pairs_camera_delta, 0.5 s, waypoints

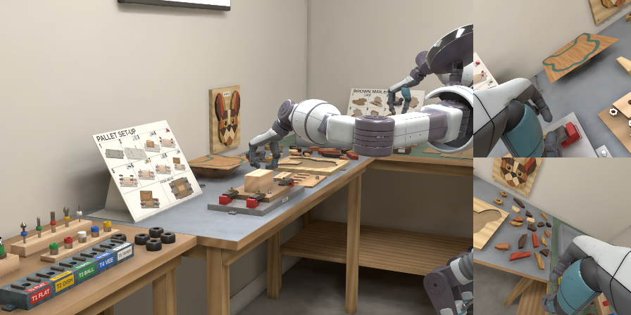R 742 -212 2937, 1 98 18, -75 -11 66, 14, tips 22 34 153, 23 82 155, 8 55 93. L 95 45 2377, -4 98 20, 90 12 -42, 10, tips 24 -37 133, 26 -79 135, 9 -55 82. Base. Camera 555, -1 -98 -18

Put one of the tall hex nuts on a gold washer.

R: position x=-1 y=+0 z=+1 grip=+1 thumb thumb_x=+0 thumb_y=+0 thumb_z=+0 index index_x=+0 index_y=+0 index_z=+0 middle middle_x=+0 middle_y=+0 middle_z=-1 | L: position x=+87 y=-31 z=+173 rotation rx=-0.3 ry=-8.5 rz=-1.6 thumb thumb_x=+0 thumb_y=+0 thumb_z=+0 index index_x=+0 index_y=+0 index_z=+0 middle middle_x=-1 middle_y=+0 middle_z=+11 | base forward=+0 left=+0 turn_left=+0.0
